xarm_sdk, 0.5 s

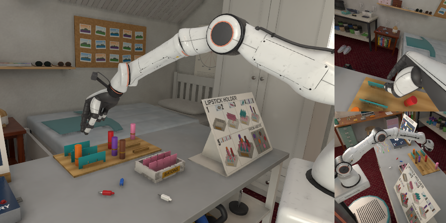R 929 -5 107, 11 39 -92, 93 -36 -5, 3, tips 21 49 177, 22 84 178, 9 62 105, -14 57 94, -30 55 84. Base. Camera 182 628 432, 49 -84 -24, -86 -51 7
arm.set_servo_cartesian([928.9, -5.3, 107.2, -177.2, -23.4, 67.5])
arm.set_gripper_position(18)
arm.move_thumb(21.2, 48.8, 176.5)
arm.move_index(22.2, 83.8, 178.5)
arm.move_middle(9.1, 62.0, 105.3)
arm.move_ring(-13.9, 57.4, 93.6)
arm.move_little(-29.8, 55.0, 84.3)
base.move(0.0, 0.0, 0.0)

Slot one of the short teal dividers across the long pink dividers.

arm.set_servo_cartesian([927.8, -7.0, 61.1, -177.0, -23.3, 67.5])
arm.set_gripper_position(1)
arm.move_thumb(21.2, 51.8, 176.5)
arm.move_index(22.2, 79.8, 178.5)
arm.move_ring(-14.0, 57.3, 93.6)
arm.move_little(-29.4, 55.0, 84.3)
base.move(-0.2, 0.2, 0.0)
